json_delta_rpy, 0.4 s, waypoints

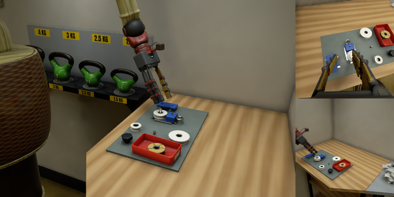R 440 -434 936, -5 -55 -83, -100 1 6, 55. Base. Camera -324 -907 1303, 75 53 -39, 59 -81 2

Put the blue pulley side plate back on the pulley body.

{"arm": {"position": {"x": 40.1, "y": 9.5, "z": -1.5}, "rotation": {"roll": 24.7, "pitch": -1.3, "yaw": 8.0}}, "base": {"forward": 0.1, "left": 0.0, "turn_left": 0.0}}
